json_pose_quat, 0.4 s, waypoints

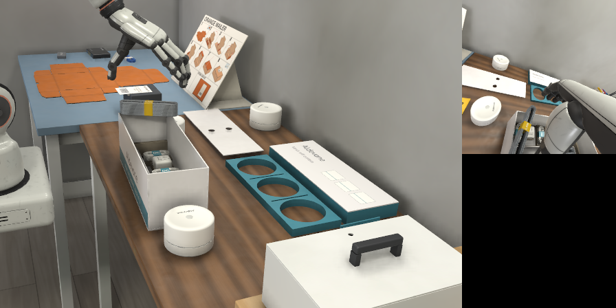R 470 165 242, 2 5 -100, 91 -42 0, 136, tips 22 -30 167, 30 163 168, 6 163 170, -18 164 164, -40 159 137. Base. Camera 119 -1203 655, 37 84 -41, 92 -38 5
{"arm": {"position": [0.470, 0.165, 0.242], "rotation": [0.016, -0.844, -0.536, -0.023], "gripper": 0.136, "thumb": [0.022, -0.030, 0.167], "index": [0.030, 0.163, 0.168], "middle": [0.006, 0.163, 0.170], "ring": [-0.018, 0.164, 0.164], "little": [-0.040, 0.159, 0.137]}, "base": [0.000, 0.000, 0.000]}

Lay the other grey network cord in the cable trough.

{"arm": {"position": [0.469, 0.165, 0.191], "rotation": [0.015, -0.837, -0.547, -0.026], "index": [0.030, 0.163, 0.169], "little": [-0.040, 0.160, 0.136]}}
